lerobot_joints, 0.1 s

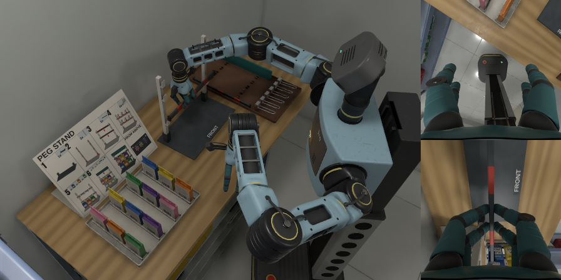R joints 96 39 -106 60 98 -86 -132, 584 -321 965, -5 -5 -100, -89 46 2, 1, tips 18 -8 130, 19 9 130, -19 10 131, -19 -7 130. L joints 118 41 -97 122 -69 85 -9, 366 86 1094, 6 -5 -100, 2 -100 5, 112, tips 19 66 131, 19 -66 131, -19 -66 131, -19 66 131. Torso joints 720. Base. Camera 376 724 2015, 6 -63 -77, -100 -10 0
{"right_j1.pos": 96.1, "right_j2.pos": 38.8, "right_j3.pos": -105.9, "right_j4.pos": 60.2, "right_j5.pos": 98.4, "right_j6.pos": -85.7, "right_j7.pos": -132.1, "right_grip.pos": 1, "right_thumb_x.pos": 18.5, "right_thumb_y.pos": -7.5, "right_thumb_z.pos": 129.9, "right_index_x.pos": 18.6, "right_index_y.pos": 9.3, "right_index_z.pos": 130.3, "right_middle_x.pos": -18.6, "right_middle_y.pos": 9.5, "right_middle_z.pos": 130.8, "right_ring_x.pos": -18.6, "right_ring_y.pos": -7.3, "right_ring_z.pos": 129.8, "left_j1.pos": 117.8, "left_j2.pos": 40.8, "left_j3.pos": -96.7, "left_j4.pos": 122.5, "left_j5.pos": -69.1, "left_j6.pos": 85.0, "left_j7.pos": -8.7, "left_grip.pos": 100, "left_thumb_x.pos": 18.6, "left_thumb_y.pos": 66.1, "left_thumb_z.pos": 131.0, "left_index_x.pos": 18.6, "left_index_y.pos": -66.1, "left_index_z.pos": 131.0, "left_middle_x.pos": -18.6, "left_middle_y.pos": -66.1, "left_middle_z.pos": 131.0, "left_ring_x.pos": -18.6, "left_ring_y.pos": 66.1, "left_ring_z.pos": 131.0, "t1.pos": 719.6, "forward.pos": 0.0, "left.pos": 0.0, "turn_left.pos": 0.0}

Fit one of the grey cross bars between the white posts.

{"right_j1.pos": 95.9, "right_j2.pos": 38.9, "right_j3.pos": -106.2, "right_j4.pos": 61.6, "right_j5.pos": 98.3, "right_j6.pos": -86.5, "right_j7.pos": -130.6, "right_grip.pos": 0, "right_thumb_x.pos": 18.6, "right_thumb_y.pos": 22.9, "right_thumb_z.pos": 108.4, "right_index_x.pos": 18.6, "right_index_y.pos": -31.2, "right_index_z.pos": 95.1, "right_middle_x.pos": -18.6, "right_middle_y.pos": -34.0, "right_middle_z.pos": 93.8, "right_ring_x.pos": -18.6, "right_ring_y.pos": 33.6, "right_ring_z.pos": 93.8, "left_j1.pos": 117.8, "left_j2.pos": 40.8, "left_j3.pos": -96.8, "left_j4.pos": 122.5, "left_j5.pos": -69.1, "left_j6.pos": 85.0, "left_j7.pos": -8.7, "left_grip.pos": 100, "left_thumb_x.pos": 18.6, "left_thumb_y.pos": 66.1, "left_thumb_z.pos": 131.0, "left_index_x.pos": 18.6, "left_index_y.pos": -66.1, "left_index_z.pos": 131.0, "left_middle_x.pos": -18.6, "left_middle_y.pos": -66.1, "left_middle_z.pos": 131.0, "left_ring_x.pos": -18.6, "left_ring_y.pos": 66.1, "left_ring_z.pos": 131.0, "t1.pos": 719.6, "forward.pos": 0.0, "left.pos": 0.0, "turn_left.pos": 0.0}
